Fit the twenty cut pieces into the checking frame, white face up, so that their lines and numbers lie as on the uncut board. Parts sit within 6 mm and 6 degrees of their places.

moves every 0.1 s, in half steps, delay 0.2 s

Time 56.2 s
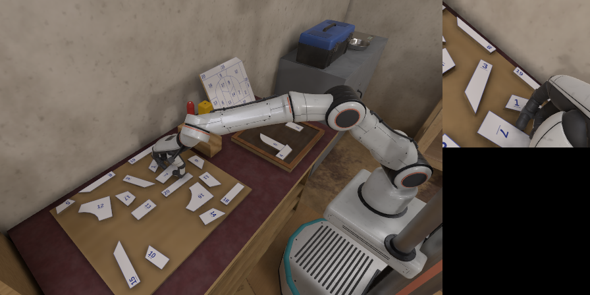C542 R453683416499600500418499557018t524538655i525593657m509562597r486557587l470557578e586598399

Rm500500496r499501496l500501497
Rm500501496l500501497
Rr500502498
R504498500m500502498r500502498l500501498
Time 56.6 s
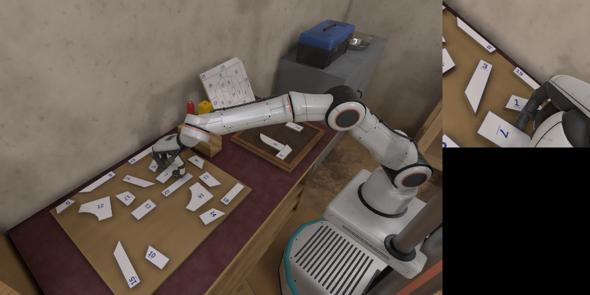C542 R453683416499600499418499557018t524538655i525593657m509562592r486558582l470558574e586598399

hold
Rm500501499r499502499
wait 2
R508478501
R516456499500498500500
R536432499500488500500
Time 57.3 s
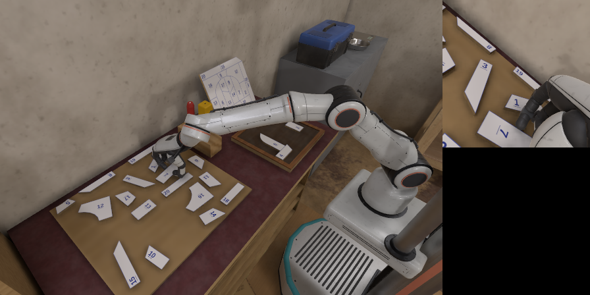C542 R453683417499600499418499557019t524538655i525593657m509564589r485561580l469559572e586598399

R558424498498478500500
R578420500498472500500
R588428500498470500500
R594440503498470498500
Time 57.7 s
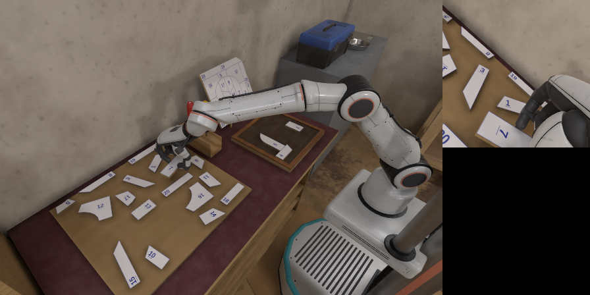C542 R460671416498600499413499550019t524537655i525593657m509564589r485561580l469559572e595589400

R598448505498470498500
R604452508498470498500
R605458512498470498500
R605466520498470496500
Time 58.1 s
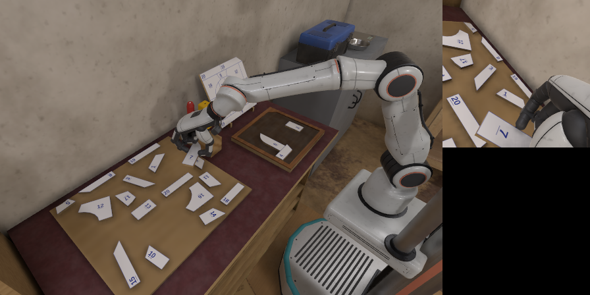C542 R479658417498600499404498529019t524537655i525593657m509564589r485561580l469559572e615575401

R602474527498470496500
R600484535496470496500
R595494543496470496500
R593504551498470498500t502513495i502488496
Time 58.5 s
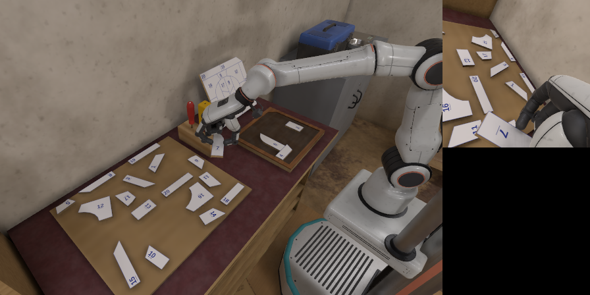C542 R502650422498600500400498507019t524537655i525593657m509564589r485561580l469559572e635567401

R588510557498472498500
R586516562498470496500
R583522566498470496500
R581526568498470496500
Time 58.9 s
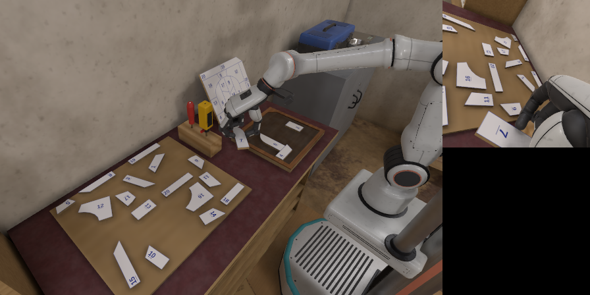C542 R521651432499600499401499486019t525537655i525592657m509564589r485561580l469559572e646565401

R581530570498470496500
R581532570498470498500
R581532572498470498500
R579532572500470496500
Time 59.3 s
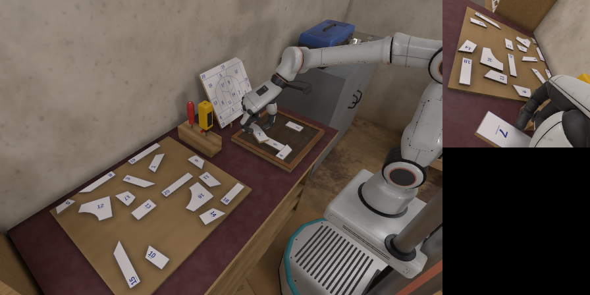C542 R538656447500600499407500464019t525538655i525592657m509564589r485561580l469559572e647565403

R579534570500470496500
R579536570498470496500
R579540572498470496500
R575542570500470496500
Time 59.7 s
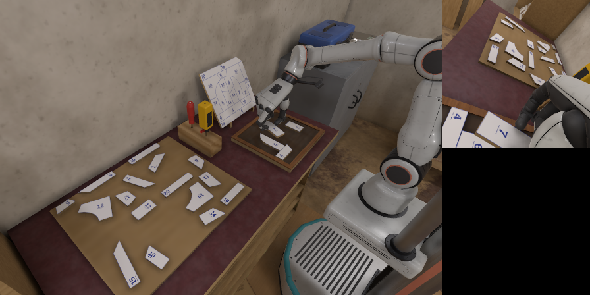C542 R555663462500600500417500444019t525538655i525592657m509564589r485561580l469559572e643567411

R570544563500472496500
R553540548500480496500
R534534531500488496500
R517520513
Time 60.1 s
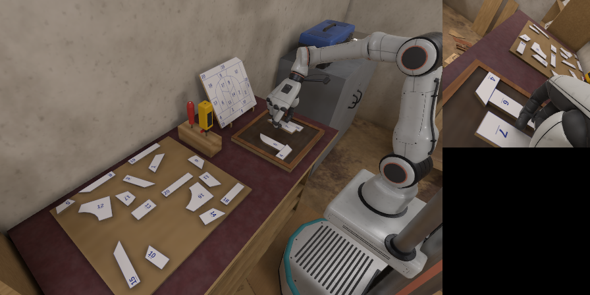C542 R571672477500600500431500427019t525538655i525592657m509564589r485561580l469559572e640570423

R506506504
hold
hold
hold
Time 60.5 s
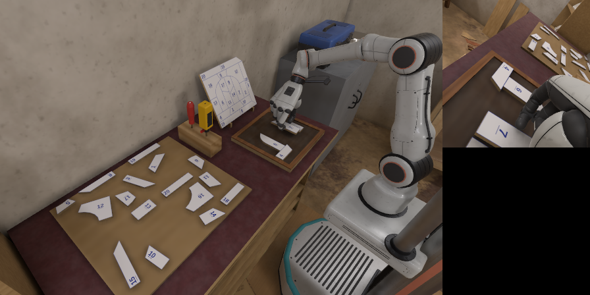C542 R575676481502600500435501424019t525538655i525592657m509564589r485561580l469559572e638572427

hold
hold
R500500498
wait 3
R502504500496502500500
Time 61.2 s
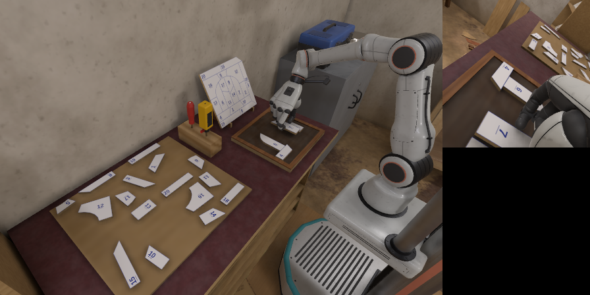C542 R575677481502600500435501424019t525538655i525592657m509564589r485561580l469559572e638572427

R500508502494504502500
R500510502
R502506498498502500500
R502504498
R502506498
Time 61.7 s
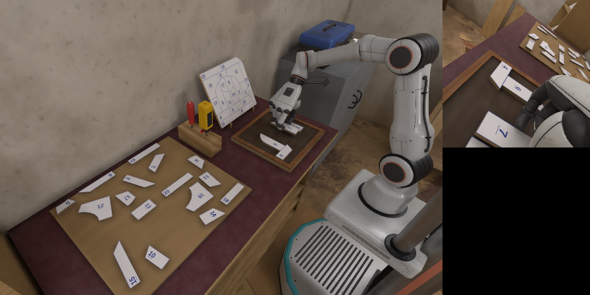C542 R575678481502600497434499425019t525538655i525592657m509564589r485561580l469559572e638573429

R502506500504500498500
R502506500504500496500
R502502500504500496500
R502502500t501510497i501491496
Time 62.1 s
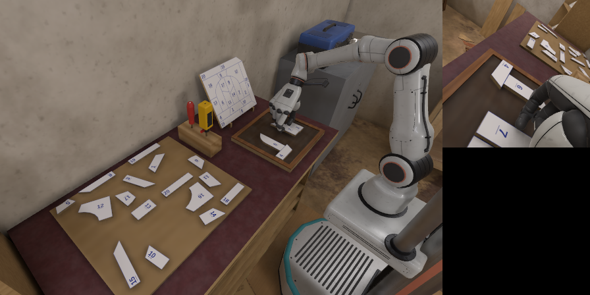C542 R575680481503600497433500425019t525538655i525592657m509564589r485561580l469559572e637573429

R502500498t500503499i500497499
Rt500499500i500501500
Rt500498500
Rt500497500i500503500
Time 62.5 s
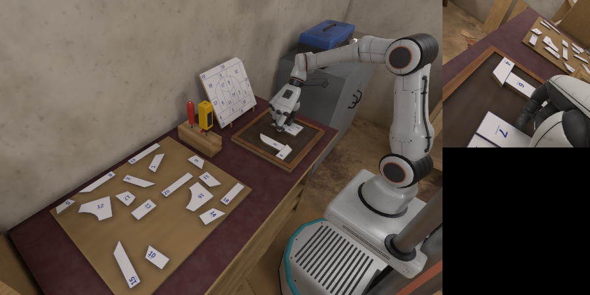C542 R575680482504600499433502426019t525537655i525592657m509564589r485561580l469559572e637573429

Rt500497500i500503500
Rt500497500i500503500
hold
Rt499500500i499502500m500499505r500499502l501498503
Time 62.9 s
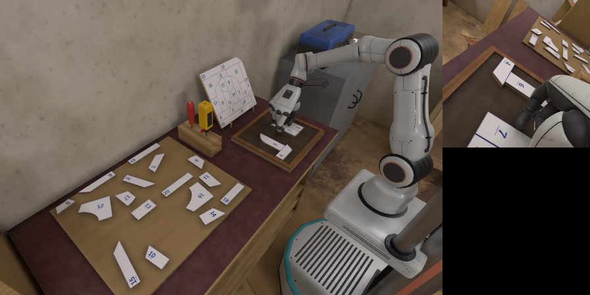C542 R575680481504600499433502426023t525535655i525595657m509564589r485561580l469559572e637573429

Rt499502500i499501499m500499508r501495505l500498505
Rm500499508r501497508l501496505
Rt500502500m500500508r501499505l500498507
Rm500499507r500500504l501500505
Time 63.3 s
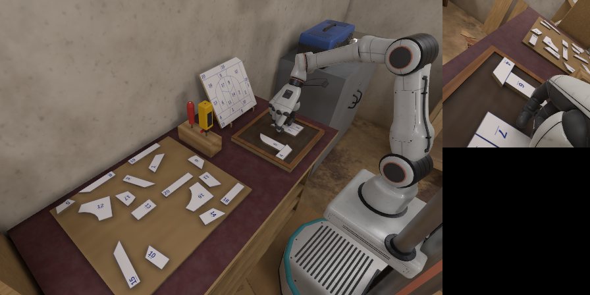C542 R575680482504600499433502426024t524535655i524598657m509563595r486557584l469557576e637573429

Rm500499506r499500503l501500505
Rr499500503
R502496500r500500503
R500480498r500500503l500500501
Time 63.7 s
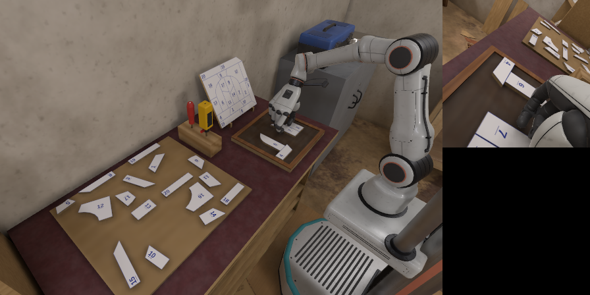C542 R575680482504600499433502426022t524536655i524598656m509562604r486557590l470556583e637573429

R498460498500506500500m500500501r500500503
R494440498500518500500
R492430497498530498500t500503500i500497500
R486424493498536498500t500502499i500498499
